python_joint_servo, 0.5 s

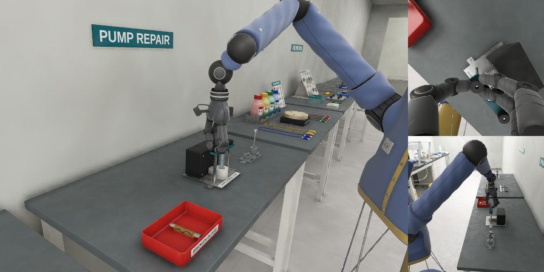R joints 136 12 -129 102 -55 39 -115, 739 5 947, 0 1 -100, 36 -93 -1, 12, tips 0 -19 158, 15 14 159, -15 16 159. Torso joints 465. Camera 715 891 1289, 7 -95 -31, -99 -9 4
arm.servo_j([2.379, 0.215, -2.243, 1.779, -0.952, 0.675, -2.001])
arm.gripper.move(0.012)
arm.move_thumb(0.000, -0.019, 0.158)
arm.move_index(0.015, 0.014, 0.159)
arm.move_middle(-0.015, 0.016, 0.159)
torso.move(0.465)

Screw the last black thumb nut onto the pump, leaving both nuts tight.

arm.servo_j([2.290, 0.261, -2.114, 1.750, -1.120, 0.623, -1.041])
arm.gripper.move(0.000)
arm.move_thumb(0.000, 0.000, 0.147)
arm.move_index(0.015, 0.000, 0.150)
arm.move_middle(-0.015, -0.001, 0.149)
torso.move(0.466)
